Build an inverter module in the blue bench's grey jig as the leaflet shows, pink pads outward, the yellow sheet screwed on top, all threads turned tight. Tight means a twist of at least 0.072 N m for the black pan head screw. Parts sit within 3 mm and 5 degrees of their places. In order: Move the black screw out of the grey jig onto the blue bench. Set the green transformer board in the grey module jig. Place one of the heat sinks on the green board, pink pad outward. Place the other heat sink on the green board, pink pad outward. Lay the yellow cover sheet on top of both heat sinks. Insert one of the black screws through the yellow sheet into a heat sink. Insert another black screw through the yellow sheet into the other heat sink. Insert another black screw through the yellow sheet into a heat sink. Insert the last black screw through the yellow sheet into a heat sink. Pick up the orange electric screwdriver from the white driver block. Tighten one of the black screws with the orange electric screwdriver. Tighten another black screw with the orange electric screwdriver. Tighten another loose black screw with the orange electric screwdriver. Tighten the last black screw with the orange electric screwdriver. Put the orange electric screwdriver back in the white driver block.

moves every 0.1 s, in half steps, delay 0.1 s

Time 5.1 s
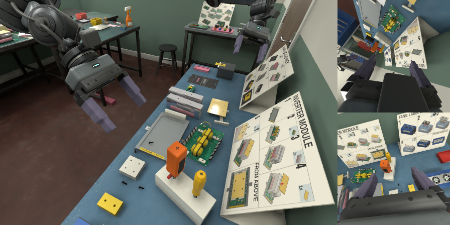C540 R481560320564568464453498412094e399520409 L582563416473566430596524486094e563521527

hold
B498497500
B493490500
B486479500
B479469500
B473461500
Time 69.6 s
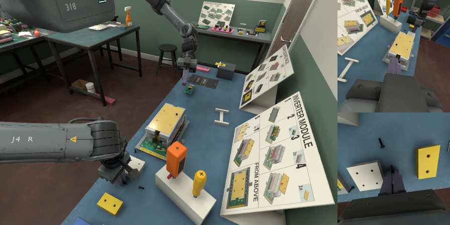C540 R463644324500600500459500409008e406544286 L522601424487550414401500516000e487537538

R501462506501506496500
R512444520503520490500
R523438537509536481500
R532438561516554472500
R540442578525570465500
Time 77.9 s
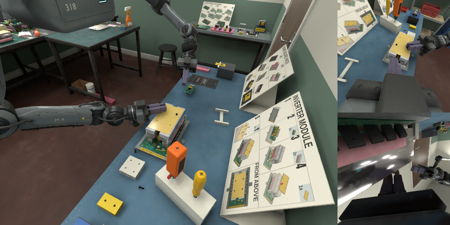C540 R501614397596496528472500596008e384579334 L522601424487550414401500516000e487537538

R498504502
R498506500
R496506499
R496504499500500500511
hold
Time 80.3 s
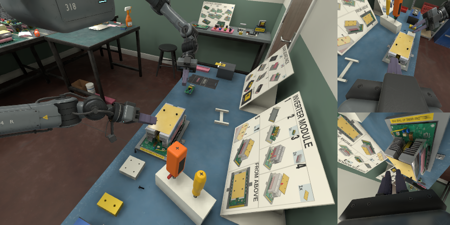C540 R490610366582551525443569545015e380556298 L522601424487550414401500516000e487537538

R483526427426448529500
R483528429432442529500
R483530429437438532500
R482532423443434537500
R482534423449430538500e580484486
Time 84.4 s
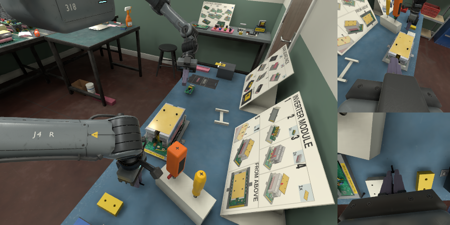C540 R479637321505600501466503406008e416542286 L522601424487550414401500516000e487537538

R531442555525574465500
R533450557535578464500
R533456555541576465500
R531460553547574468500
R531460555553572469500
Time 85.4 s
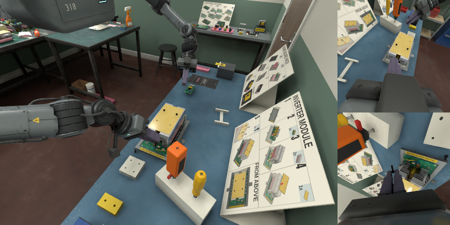C540 R496611349572566521431564533008e387545287 L522601424487550414401500516000e487537538

R531462559580542476500
R532460563582536476500
R531460569583530479500
R530468566571520483500
R525480558552512487500
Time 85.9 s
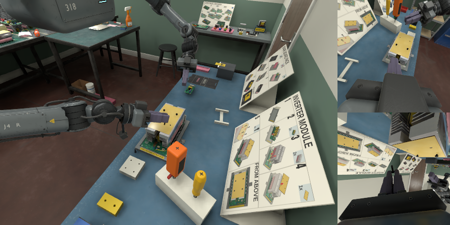C540 R504600366592529527466524591008e382561302 L522601424487550414401500516000e487537538

R515502536531506492500
R506520515512502498500e510514519
R502518502504500501500
hold
hold
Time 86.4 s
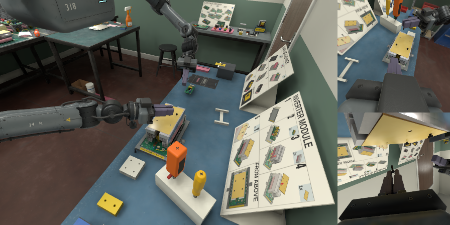C540 R508600374595516527472500596008e384568312 L522601424487550414401500516000e487537538

hold
R502522502498500498500
R506544501499500496500
R504550503499500496500
R502546500
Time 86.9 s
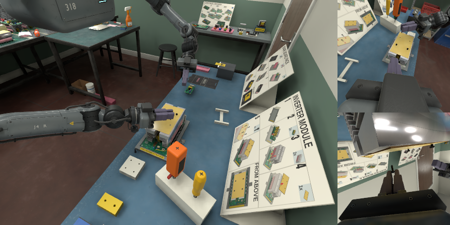C540 R509606375595514527472501596008e384570314 L522601424487550414401500516000e487537538

R500532500
R500518500
R500510500
R500508500
R500508500
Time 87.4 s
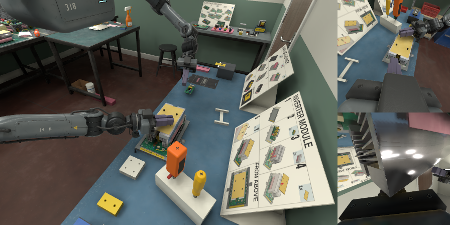C540 R509613375595514527472502596008e385572317 L522601424487550414401500516000e487537538

R498508500
hold
hold
hold
R500504500
R498508498500500500511
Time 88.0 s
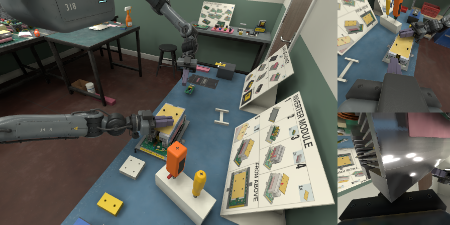C540 R509614375595514527472502596008e386572317 L522601424487550414401500516000e487537538

hold
R498502500
hold
hold
R500500500
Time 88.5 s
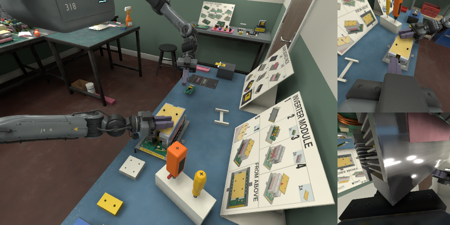C540 R508615375595514527472502596019e385572318 L522601424487550414401500516000e487537538

hold
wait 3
R498484500498500500500
R496470499494498499500
R485466494476492497500
R473468490454484494509
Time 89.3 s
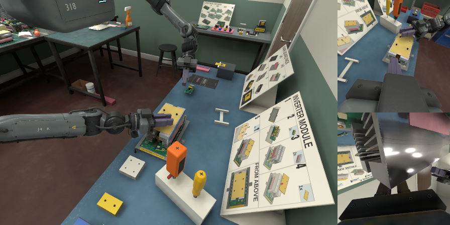C540 R508611375595514528471506596019e385571316 L522601424487550414401500516000e487537538

R464472485435476489500
R460478483423470486500
R460488481418466483500
R462496481418464481500e504444440
R464502481420462477500
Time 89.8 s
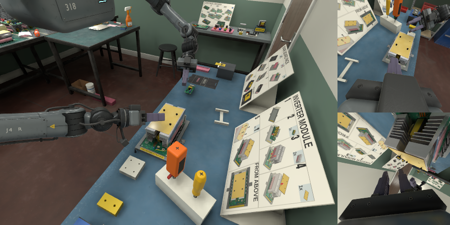C540 R497606370589526538455566560028e382559300 L522601424487550414401500516000e487537538

R464508481422458478500
R466512483424456476500
R468516484427454472500
R470520486429452470500
R472522484431450471500
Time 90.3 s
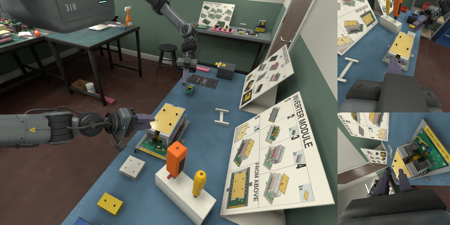C540 R488609365578539548466592481028e383545289 L522601424487550414401500516000e487537538

R472524484431448469500
R472524486434446467500
R472528486438442468500
R474532486440440466500
R474536486442440462500
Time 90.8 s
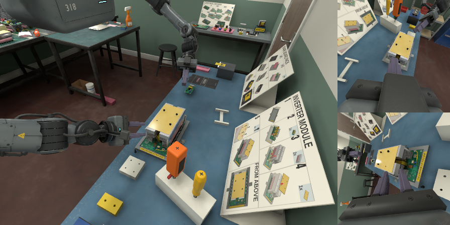C540 R480616361564551557518563424028e385538284 L522601424487550414401500516000e487537538

R473538488447438461500
R475546489450438463500
R479548487454440464500
R485544492465452471500
R490538497478466481500
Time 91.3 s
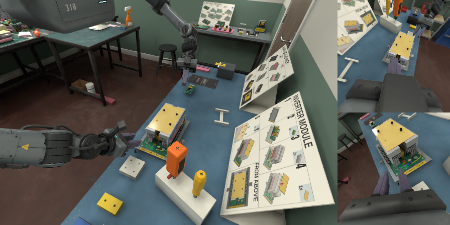C540 R473628358549560563574509433028e389537283 L522601424487550414401500515000e487537538

R496522499489482491500
hold
hold
hold
hold
R500520498500500500497e510506503
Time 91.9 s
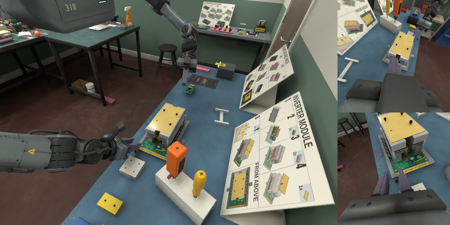C540 R472631358546562564581500442028e391539283 L522601424487550414401500516000e487537538

R501540496
R502536498
R500524500
R500512500
R500504500500500500497
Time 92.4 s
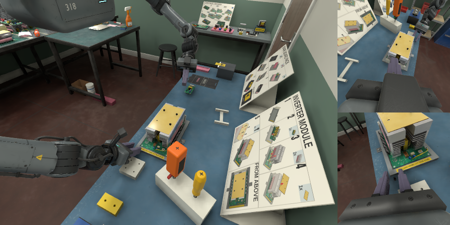C540 R473639357546561564581500442025e394542285 L522601424487550414401500516000e487537538

hold
R500498500500500500497
hold
R500500498500500500497
hold
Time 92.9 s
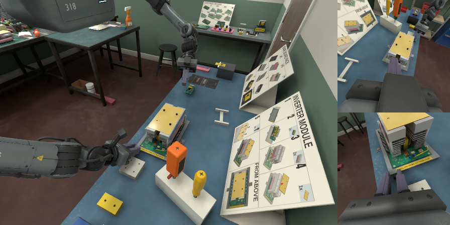C540 R472639357546561564581500442019e394542285 L522601424487550414401500516000e487537538

R500500500500500500497
hold
R500500500500500500497
hold
R500500500500500500497
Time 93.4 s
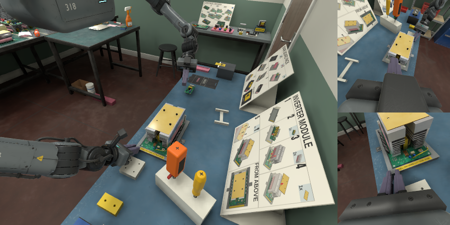C540 R473639357546561564581500442010e394542285 L522601424487550414401500516000e487537538

hold
R500500500500500500497
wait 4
R500500500500500500507
hold
hold
hold
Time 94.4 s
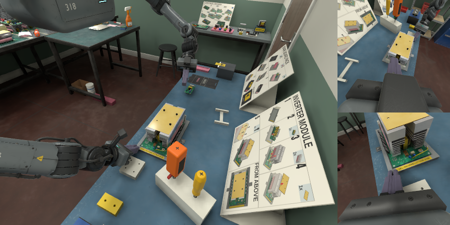C540 R473639357546562564581500442002e394542285 L522601424487550414401500516000e487537538

hold
hold
hold
R500482500500502502490
R498464498499504506500
R498456482497512522500
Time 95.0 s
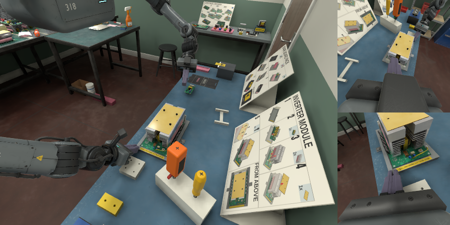C540 R473637357546562564581501441003e393541285 L522601424487550414401500516000e487537538

R497454465497522540500
R497462447492532558500
R493474432489542569500
R494488427483550570500
R492500426477556568500
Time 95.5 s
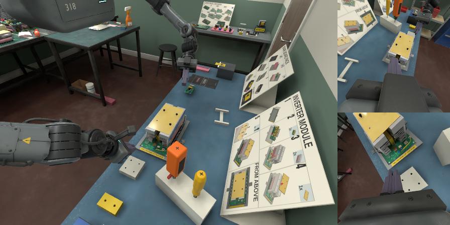C540 R471627346530581551558527423002e394531280 L522601424487550414401500516000e487537538

R491512428473560565500
R493520429468560558500
R493534429463560552500
R493548434464558546500e583528525
R494552457470542532500
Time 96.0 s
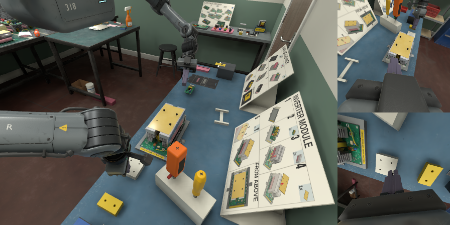C540 R469631326498598519492519402002e410534281 L522601424487550414401500515000e487537538

R495548475479526519500
R495538491489512509500
R498526498496504503517
R500514500
hold
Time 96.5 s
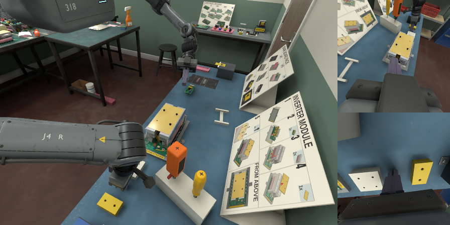C540 R467642320484598505468500405002e421540287 L522601424487550414401500516000e487537538

hold
hold
hold
hold
hold
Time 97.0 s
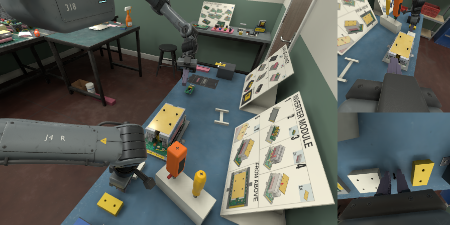C540 R468643320483598505468500405019e421541287 L522601424487550414401500516000e487537538

hold
hold
R489496505497500490500
R477494507494500481500
R469496508495500479500
R473500508494500481500
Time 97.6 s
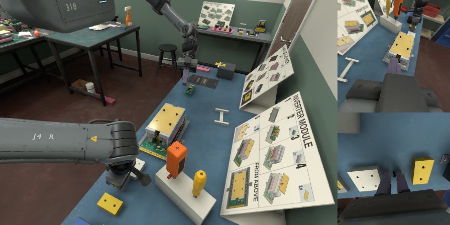C540 R465642320490600503468500405019e416539285 L522601424487550414401500516000e487537538

R485508506496500487500
R496514503
R500510502
hold
R500502500500500500497
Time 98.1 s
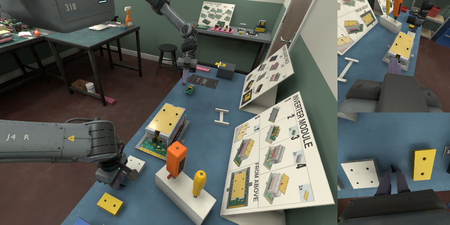C540 R462644322500600500468500405019e409539283 L522601424487550414401500516000e487537538

hold
hold
hold
hold
R498502498500500500497
hold
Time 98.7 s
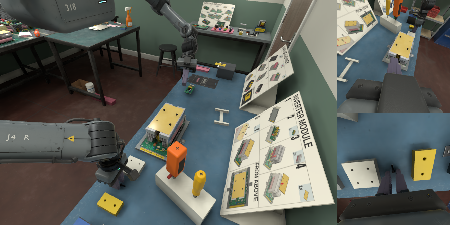C540 R462644322500600500468500405013e408539283 L522601424487550414401500516000e487537538

R498502498500500500497
hold
R500502502500500500497
hold
hold
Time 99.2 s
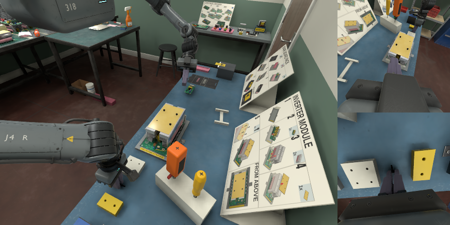C540 R462644322500600500467500405008e408538283 L522601424487550414401500516000e487537538

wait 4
R500482502500502498500
R501462504501506496500
R510446513504522488500
R518440531511540479500
R526440550518558472500
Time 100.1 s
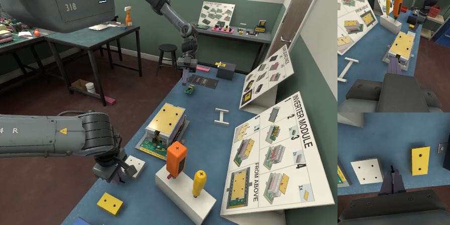C540 R463636323505600501460503408008e405535281 L522601424487550414401500516000e487537538

R534442561525572465500
R538450564533578464500
R534456561541576465500
R535460559547572466500
R533460557551570466500
